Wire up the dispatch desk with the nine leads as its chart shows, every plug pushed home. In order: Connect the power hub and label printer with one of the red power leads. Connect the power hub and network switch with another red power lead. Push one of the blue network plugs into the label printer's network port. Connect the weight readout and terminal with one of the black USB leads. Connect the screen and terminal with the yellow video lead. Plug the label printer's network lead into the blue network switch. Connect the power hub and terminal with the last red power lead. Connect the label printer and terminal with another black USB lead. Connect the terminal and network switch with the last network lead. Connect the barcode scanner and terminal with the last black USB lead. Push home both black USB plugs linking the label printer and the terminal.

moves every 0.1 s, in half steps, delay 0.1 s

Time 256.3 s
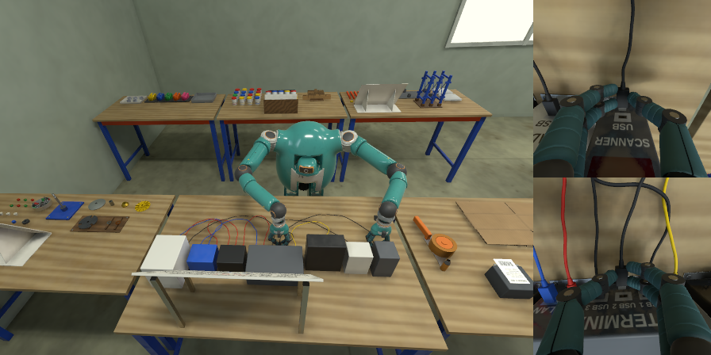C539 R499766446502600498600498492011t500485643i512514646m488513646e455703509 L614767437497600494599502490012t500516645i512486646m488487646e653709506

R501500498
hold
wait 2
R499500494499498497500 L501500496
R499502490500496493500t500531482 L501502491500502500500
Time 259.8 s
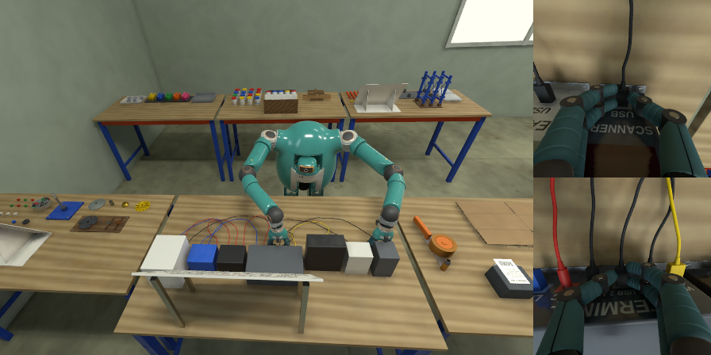C539 R498767439507600497600493496011t500485643i512514645m488513646e460703507 L613767430496600491599503489012t500516645i512486646m488486646e648710503

L502500501
L502500501
hold
L500500500
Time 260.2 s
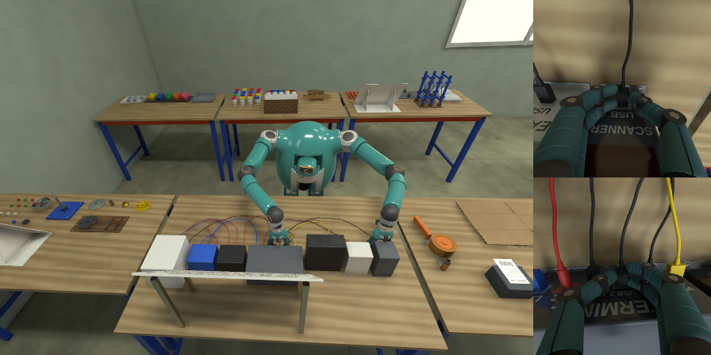C539 R498767439507600497600493496011t500485643i512514645m488513646e459703507 L613767431496599490599503489012t500516645i512486646m488486646e649710503

hold
R500500500
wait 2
Rt500518492i500485494m500485494 Lt500490496i500507497m500508497
R501500498t500500501i500499500m500499500 L502500501500498500500t500501500i500501500m500501500
Rt500499500i500501500m500501500 Lt500501500i500499500m500499500
R498500499t500498500i500502500m500502500 Lt500502500i500498500m500497500
Rt500499499 Lt500503500i500496500m500497500
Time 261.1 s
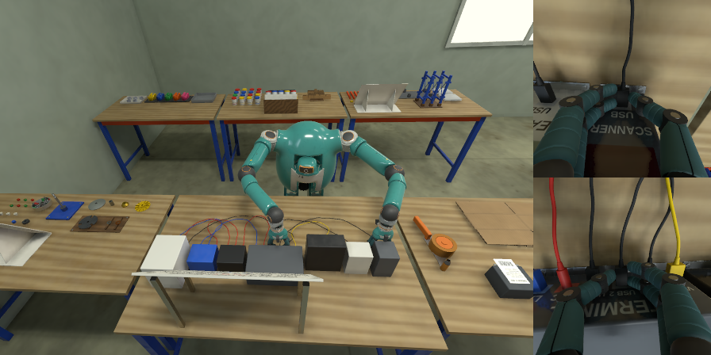C539 R498767439507600497600493496016t500482644i512516646m488515646e460703507 L614767431496599490599503490017t500518645i512484647m488484647e650710504

R498498499 L502498501
R499488502 L501488506t500501500e506488502
R498474511 L501476513m500498500e513482506
R501460539500502500500t500501500m500500499 L503462538i500499500e534478521
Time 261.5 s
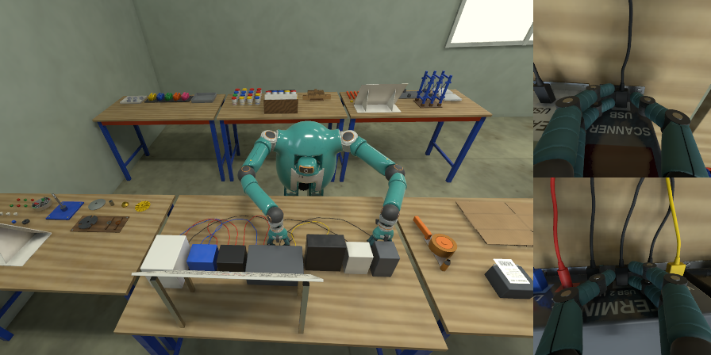C539 R498765439507600497600493496017t500482644i512517646m488516646e458702508 L614766432496599490599503490021t500520645i512481647m488482647e651708504

R504456570t500500501i500502500m500503500 L503456567502498501500t500501500
R505458590501506503500t500498501i500503500m500504500 L506460585503494499500
R508466597499510504500 L507468594503492499500
R509474598499512504500t500498501e449474533 L506472595504492498500
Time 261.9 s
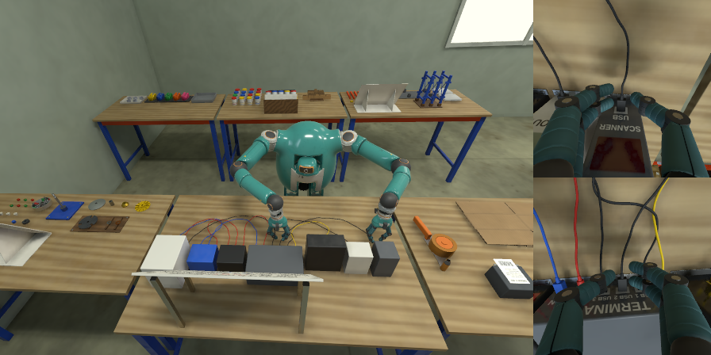C539 R499755457505600496599494491021t500481645i512519646m488519646e445697515 L615756449497599490600502494023t500521645i512480647m488481647e663703514

R509474598501512506500t500498501e457472532 L504472594506490499500
R508472599501512506500e464474529 L504470594506490499500
R509472595499512504500e471476526 L506470593506490499500
R507476587501510503500e478478522 L504474584506490499500
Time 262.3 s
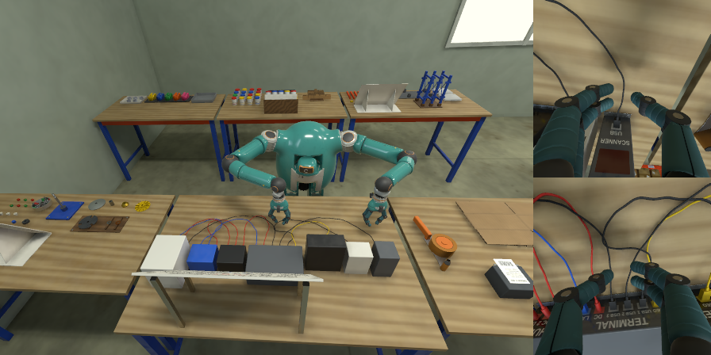C539 R501750478501600494598498482023t500479645i512519646m488519646e437691521 L617750469499600492600501501023t500521645i512480647m488481647e673697524

R508478575502510504500 L504478573506492499500
R506484557502508504500 L502484554503494499500
R503488538 L502488537503496499500
R501494520502502501500 L499494519
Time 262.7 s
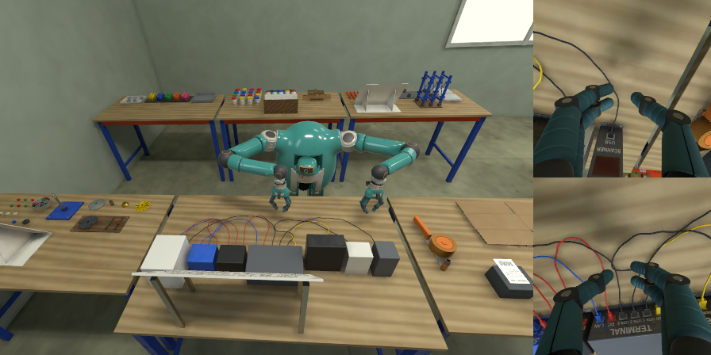C539 R502746491499600495597500477023t500479645i512519646m488519646e434687524 L618746481501600494600500506023t500521645i512480647m488481647e677692530

hold
L501500498
hold
R498500499 L497500498
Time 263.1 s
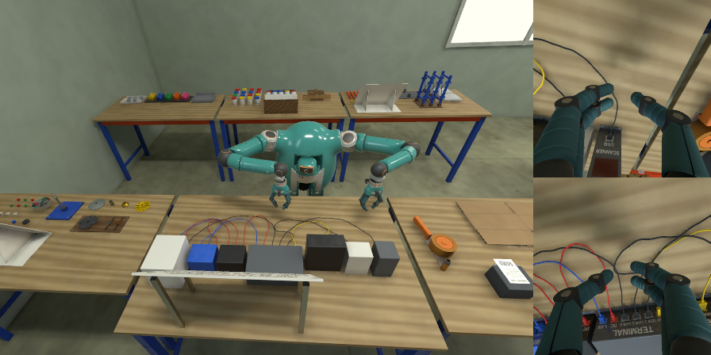C539 R503746492498600495597500477023t500479645i512519646m488519646e434687524 L618746483501600495600500506023t500521645i512480647m488481647e677692531

R485504490498498499500 L481502489
R466508479496496499500 L461508479499502502500
R445512468496496499500 L437514468499506502500
R433514460494494501500 L423516461500508500500e447528428
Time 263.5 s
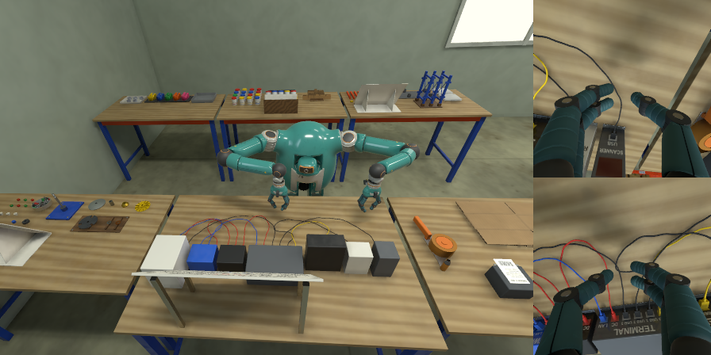C539 R496747488499600493598500479023t500479645i512519646m488519646e430688528 L610748479500600495600501504023t500521645i512480647m488481647e672696523

R428518457494494501500 L417516455500506500500e438524427
R427518458493494500500 L419516456499506502500
R428514460493494500500 L418516457499506502500
R428516460493492500500 L418518457497506501500
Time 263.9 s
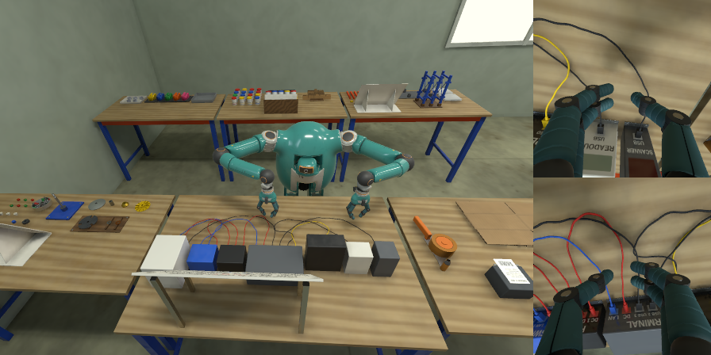C539 R480751479499599488599499483023t500479645i512519646m488519646e424690535 L592751469499600495600501499023t500521645i512480647m488481647e657702508

R428516457493492500500 L416518456497508501500
R428516457494494501500 L419516456499508502500
R432516462494494501500 L424514459499506502500
R438514466493494500500 L431514463499506502500
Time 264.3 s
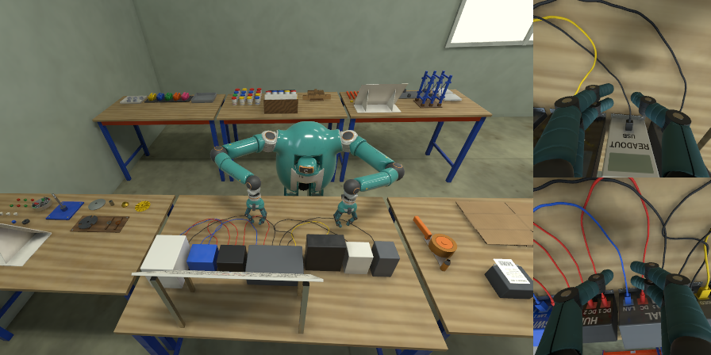C539 R464754470500599484599499489023t500479645i512519646m488519646e421691540 L574755460498600495600501494023t500521645i512480647m488481647e641706498

R446512469e493500510 L439512469
R457508474496496499500e497498505 L450510474497504501500
R477504484 L472506484
R492502494
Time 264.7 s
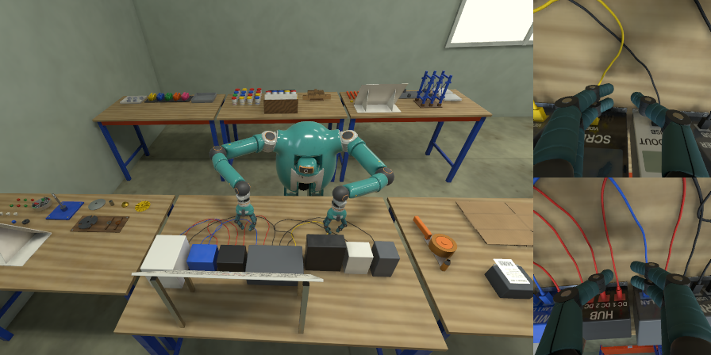C539 R455756464501598481600498492023t500479645i512519646m488519646e420692542 L563757455498600494600502491023t500521645i512480647m488481647e630707494

hold
R502500501
hold
hold
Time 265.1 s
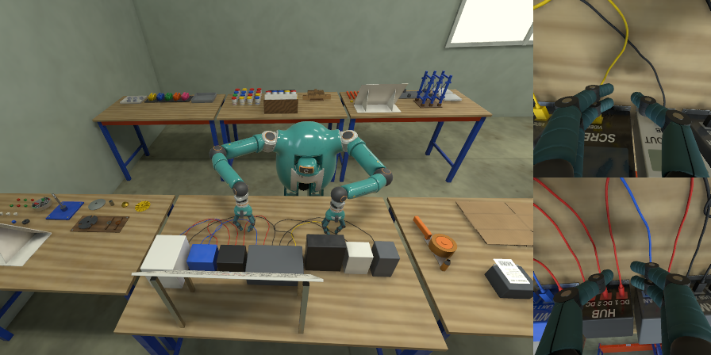C539 R455756464501598481600498492023t500479645i512519646m488519646e420692542 L563757455498600494600502491023t500521645i512480647m488481647e630707494

B500499500
B500496500
B500492500
B500488500
B500484500
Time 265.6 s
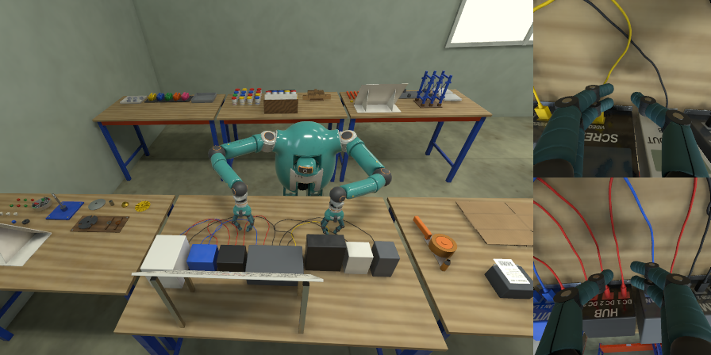C539 R451756465500598481600498492023t500479645i512519646m488519646e417692542 L560757455497600494600502491023t500521645i512480647m488481647e627707495

B500480500
B500476500
B500473500
B500471500
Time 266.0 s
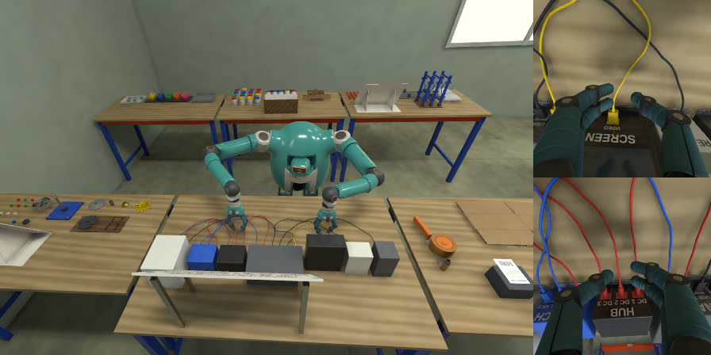C539 R440756466500598481600498492023t500479645i512519646m488519646e407692543 L549757456498600494600502491023t500521645i512480647m488481647e617707496

B500469500
B500466501
B500464501
B501463500
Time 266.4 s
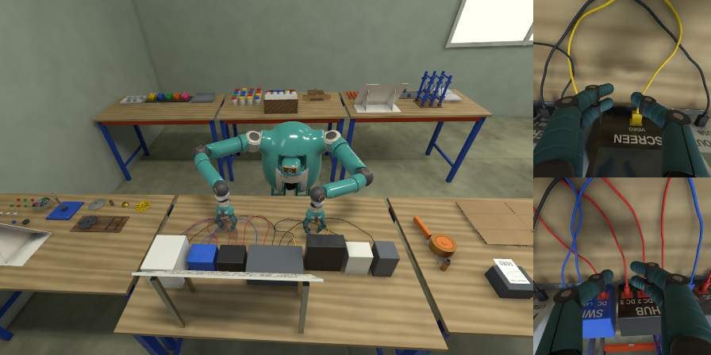C539 R428756466500598481600498492023t500479645i512519646m488519646e392692544 L536757457498600494600502491023t500521645i512480647m488481647e603707497

B501463500
B500462500
B500462500
B500462500
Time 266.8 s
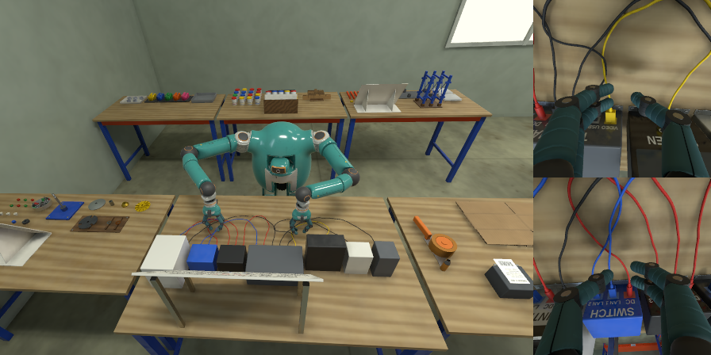C539 R409756468501598481600498492023t500479645i512519646m488519646e376692545 L518757458498600494600502491023t500521645i512480647m488481647e586707498

B500463500
B500465500
B500467500
B500469500
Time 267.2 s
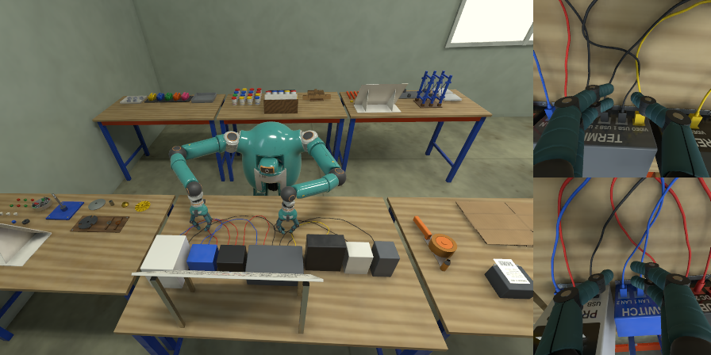C539 R394756469501598481600498492023t500479645i512519646m488519646e360692546 L502757460498600494600502491023t500521645i512480647m488481647e571707499

L500500500 B500472500
B501475501
B501479501
B500482500
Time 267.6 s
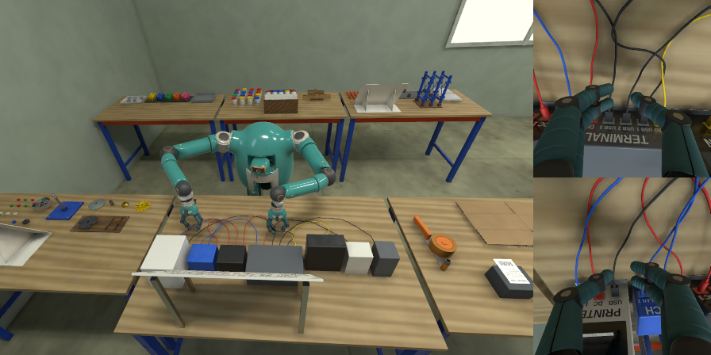C539 R385757469501598481600498492023t500479645i512519646m488519646e349692547 L493757460498600494600502491023t500521645i512480647m488481647e560707500

B500486500
B500490500
B500494500
hold
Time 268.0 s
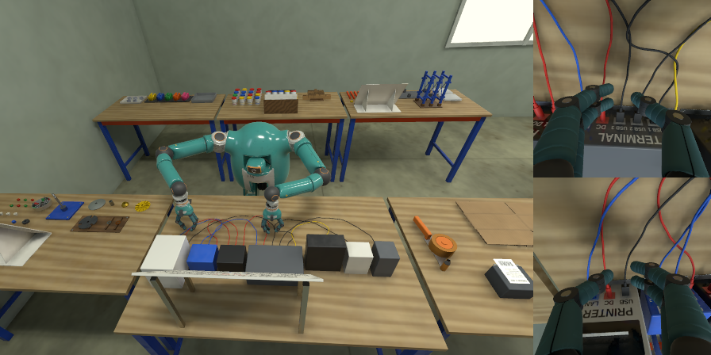C539 R380756470501598481600498492023t500479645i512519646m488519646e344692547 L488757461498600494600502491023t500521645i512480647m488481647e555707501

hold
R502500497i500501500m500501500 L501500498t500501500i500499500m500499499
R501502481 L499502483
R500504464 L496504463m500499500
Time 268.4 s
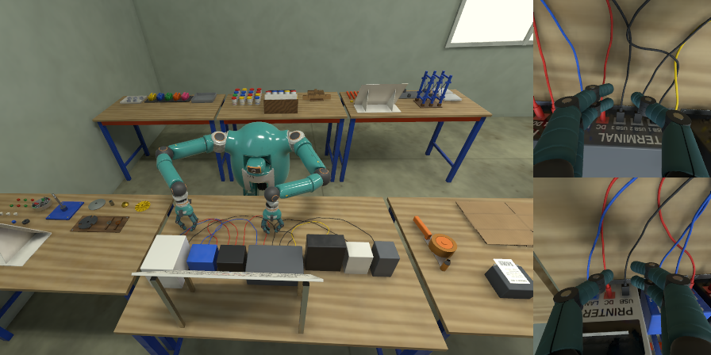C539 R380757467501598481600498492024t500479645i512520646m488520646e345692546 L488757458498600494600502491025t500522645i512480647m488480646e554707500

R500506442 L496508445
R503508430 L496512435
R503514442 L498516446
R501516462 L499518466
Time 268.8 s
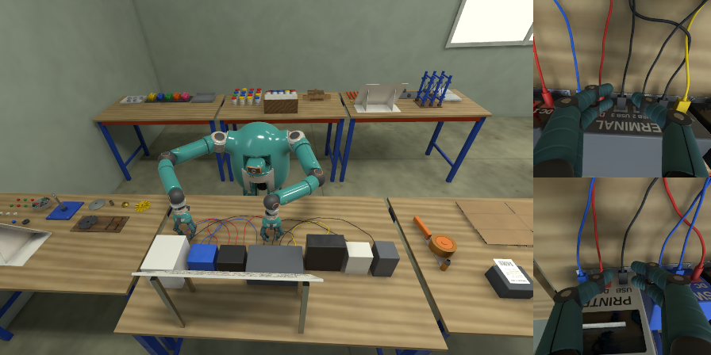C539 R380759456501598481600498492024t500479645i512520646m488520646e352696536 L487760447498600495600502491025t500522645i512480647m488479647e546707499

R499512480 L499512483
R501506491 L498506492
R499504497
R501502498 L499502497
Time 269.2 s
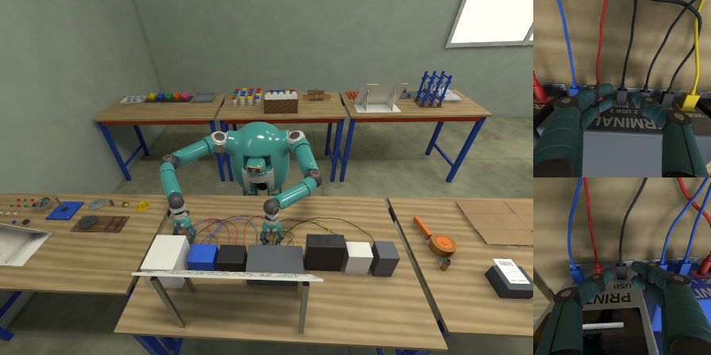C539 R380760453500598481600498492024t500479645i512520646m488520646e354698534 L487761445498600494600502491025t500522645i512480647m488479647e544708498

hold
hold
hold
R499502497 L501504498
R497506493 L501508496
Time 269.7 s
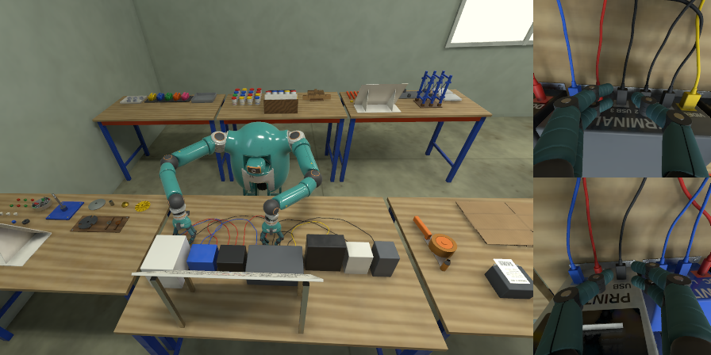C539 R380761452500598481600498492024t500479645i512520646m488520646e354698534 L487762444498600494600502491025t500522645i512480647m488479647e544708498

R498512492 L498510492502498501500
R498514489 L497512491
R498514489 L498514492500500500500
R497516491 L500516493
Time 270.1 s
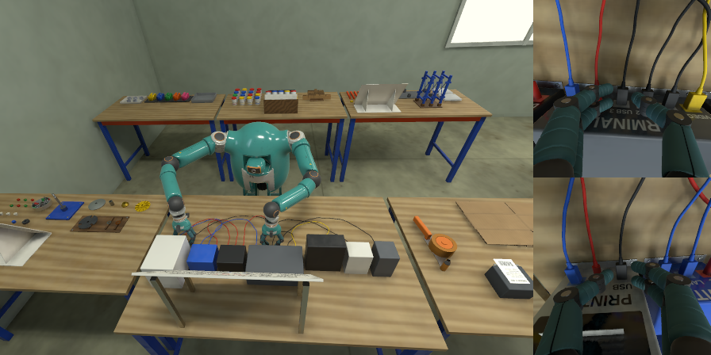C539 R380764450500598481600498492024t500479645i512520646m488520646e355699532 L487765442497600495600502492025t500522645i512480647m488479647e542709498

R500516493 L499514494
R501514496 L498512496
R499510497 L499510497
R499506497 L501508498
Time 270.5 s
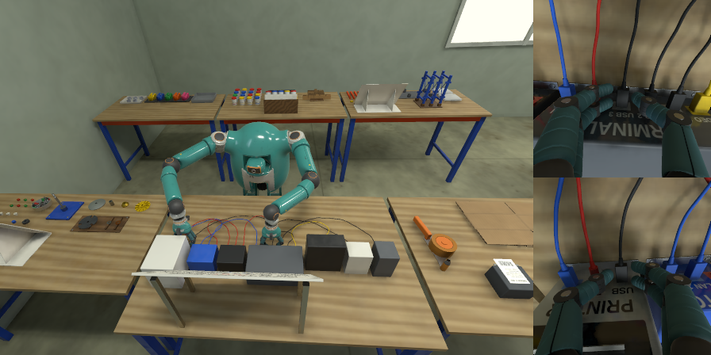C539 R380766449500598481600498492024t500479645i512520646m488520646e356701531 L486767441497600494600502492025t500522645i512480647m488479647e541710498

hold
R500502500
hold
Lt500501501
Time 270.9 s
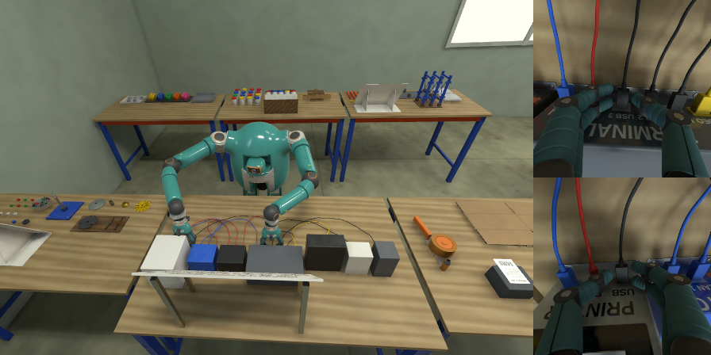C539 R380767449500598481600498492024t500479645i512520646m488520646e356701531 L487768441497600494600502492024t500521645i512480647m488479647e541710498

Rt500504500i500497500m500497500 Lt500497501i500504500m500505500
Rt500505500i500496500m500496500 Lt500496501i500505500
Rt500505500 Lt500495500i500505500m500506500
Rt500503500i500496500m500496500 Lt500496498i500503499m500503499
Rt500501499i500501500m500501500 Lt500486494i500510496m500511496
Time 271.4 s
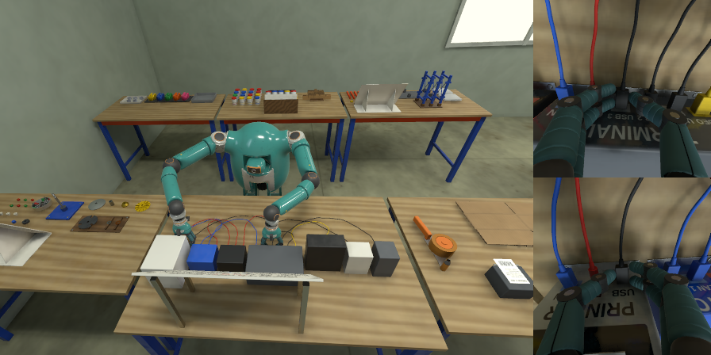C539 R380767449500598481600498492016t500483646i512517646m488517646e356701531 L487768441497600494600502492016t500517646i512484647m488484647e541710498

Rt500514494i500490497m500491497 Lt500479489i500516493m500517492
Rt500527485i500480491m500480491 Lt500476488i500518492m500519491
Rt500534479i500473487m500474487 Lt500475487i500519492m500521491
Rt500532480m500475488 Lt500474486i500521491m500522490
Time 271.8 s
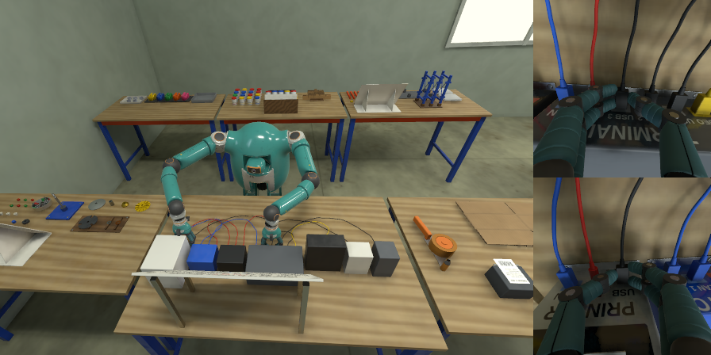C539 R380767449500598481600498492011t500487644i512515646m488515645e356701531 L487768441497600494600502492012t500514644i512485646m488485646e541710498

Rt500531481
Lt500474485i500521490m500523489
Lt500473485
Li500522490
hold
Rt500530482m500476489
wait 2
R501500496 L499498497
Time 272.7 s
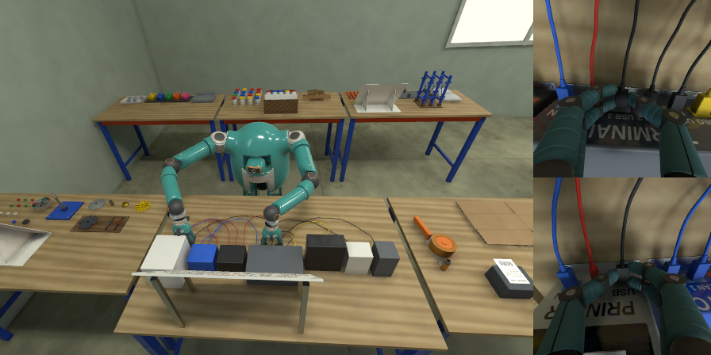C539 R380767449500598481600498492011t500487644i512515646m488514645e356701531 L487768441497600495600502492012t500514644i512486646m488485646e541710498

R500500493 L498498492
R499500490 L498498489
R499500487 L499498487
R500500486t500529483m500477489 L498498484
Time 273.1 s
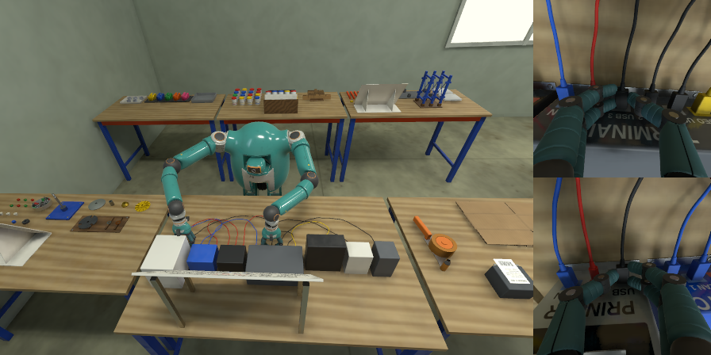C539 R380767449500598482600498492011t500487644i512515646m488514645e357702530 L487768441498600495600502492012t500514644i512486646m488485646e539710498

R498500484
L498498484
R500500486
R500500493 L498498492
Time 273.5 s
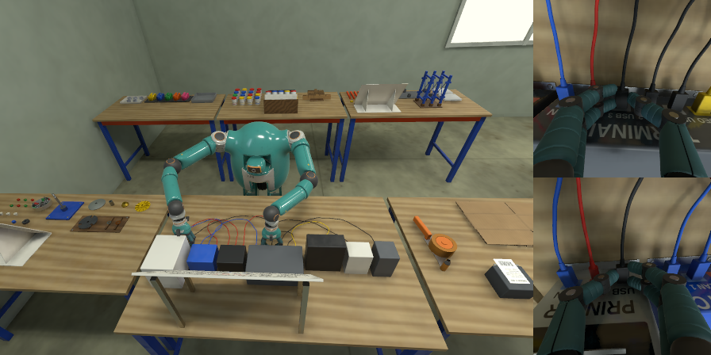C539 R380766449500598482600498492011t500487644i512515646m488514645e358702530 L487768441498600495600502491012t500514644i512486646m488486646e539710498

R501500498 L499498497
R500502500 L500498500
R501504503m500482492 L499498502
hold
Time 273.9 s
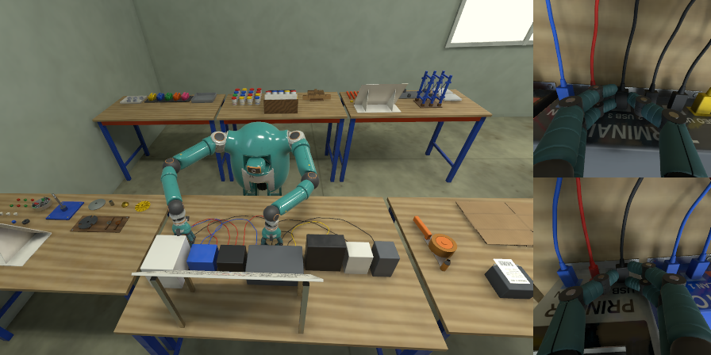C539 R380766449501598480600498492009t500487644i512515646m488511644e356701531 L487768441497600495600502492012t500514644i512486646m488485646e540710498

L500498500
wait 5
L499496502
hold
hold
R500502500501500498500t500515493i500486494m500491497 L499496502501498503500t500486494i500512496m500512495
R498502499502500497500t500501500i500499500m500499500 L501496503t500499500i500501500m500501500
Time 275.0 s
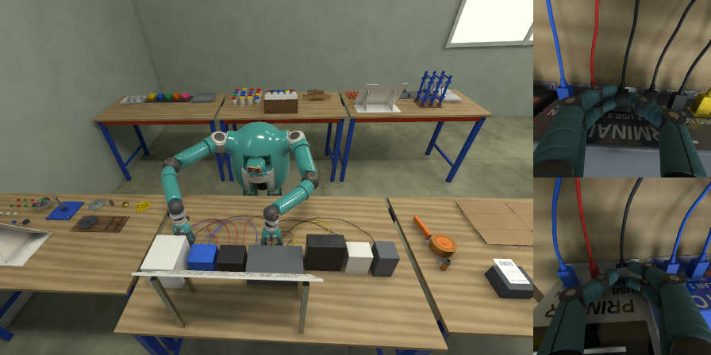C539 R380766449501598480600498492010t500487644i512515646m488512644e356701532 L487768441497600495600502492012t500514644i512486646m488485646e541711498

Rt500499500i500501500m500501500 L501498503501500503500t500501500i500499500m500499500
Rt500498500i500503500m500503500 Lt500502500i500497500m500498500
R498504499500500500500t500498499 Lt500502499m500498499
R500500500m500503501 L499498502
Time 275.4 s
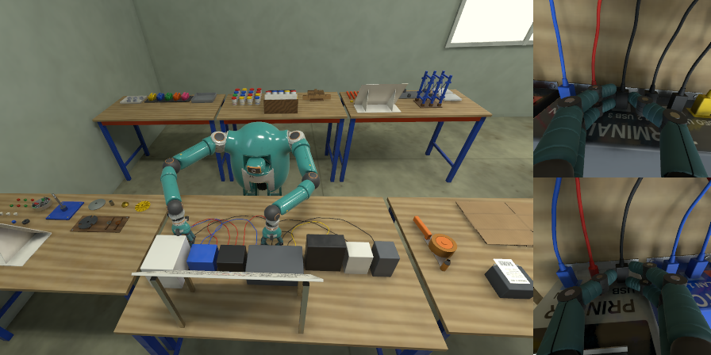C539 R380766449502598481600496492015t500483645i512518646m488512643e356702531 L487767442496600495600504493018t500518645i512483646m488483646e541711498

R499490504m500503501 L501488503
R500476514m500503501e488480511 L502476511m500499500
R503462543t500499501m500502501e472468532 L506462538500498500500e538482504
R506456571502502501500t500498501i500501500m500503501e460464550 L508456568t500501501i500499500m500499501
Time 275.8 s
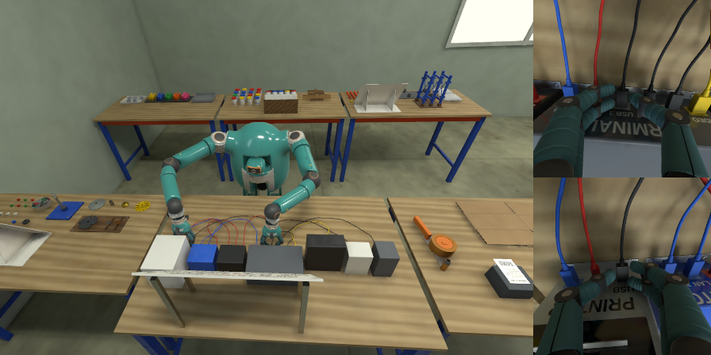C539 R380762453502598481600496492018t500482644i512519646m488515644e353698535 L487763445496600495600504493019t500518644i512482646m488482646e545709499

R506458588504506501500t500497501m500503502e457464558 L513456585501496498500t500502501i500498500m500498501
R506468595509508501500m500503501 L514470594501494498500t500502501
R508474597511508502500 L514474594502492497500
R509472595511508502500 L516470592502490497500
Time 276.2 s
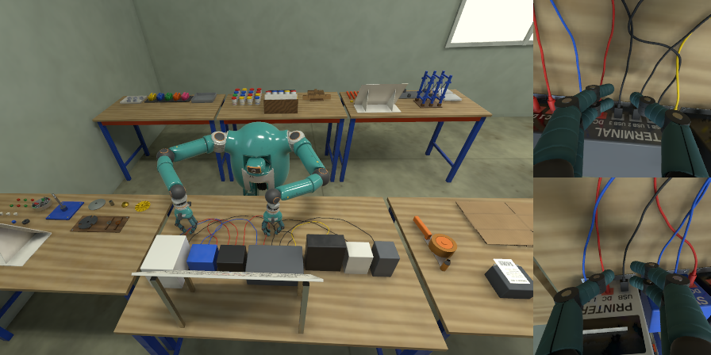C539 R381755470501599484599497488022t500480645i512519646m488518646e345691547 L490755462497600494600503496023t500520645i512481646m488480647e558707501

R508472597512510501500m500501500 L516472595502490497500t500501500
R507472594510510499500 L517472593503492499500
R506476585510508499500 L514474584503492499500e528484512
R506480574510508499500 L511478570502492497500e521470509
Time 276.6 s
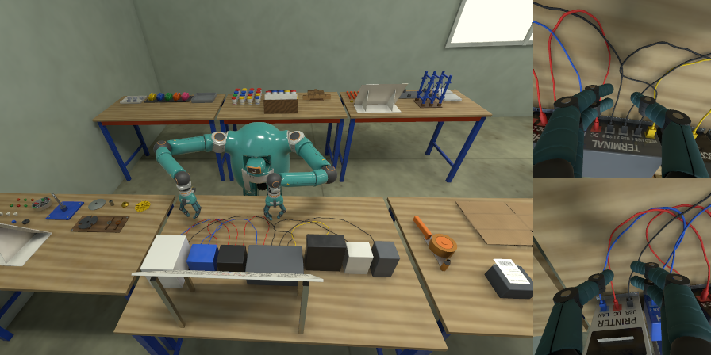C539 R383749491499600490598499481023t500480645i512520646m488519646e340685559 L494749482498600494600502503024t500521645i512480646m488480647e566704505

R505484554507506500500 L508484553502494497500e514462507
R504488537504504501500 L504488537e511472505
R503496521 L504494519503498499500
hold
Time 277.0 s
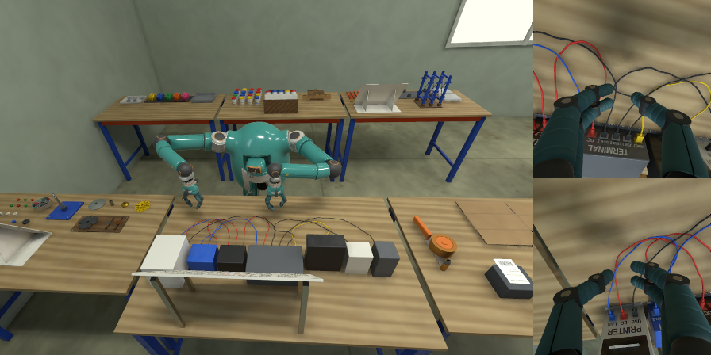C539 R384746502499600495597500477023t500480645i512520646m488519646e339682564 L496746493501600495600500507024t500521645i512480646m488480647e569699506

hold
L498500499
hold
hold
